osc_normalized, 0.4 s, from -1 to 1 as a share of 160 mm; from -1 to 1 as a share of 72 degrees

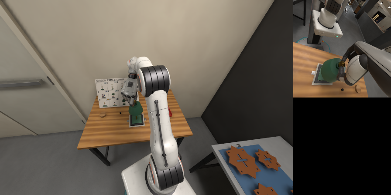R 528 -60 240, 0 1 -100, -74 67 1, 11, tips 23 43 154, 26 85 156, 9 64 89, -15 61 80, -31 59 72. Camera 15 116 797, 64 -36 -68, -49 -87 0

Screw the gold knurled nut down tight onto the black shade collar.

[0.000, 0.000, 0.000, 0.000, 0.000, 0.000, 0.79, -0.013, -0.051, 0.008, -0.004, 0.044, 0.009, 0.000, 0.000, 0.000, 0.000, 0.000, 0.000, 0.000, 0.000, 0.000]
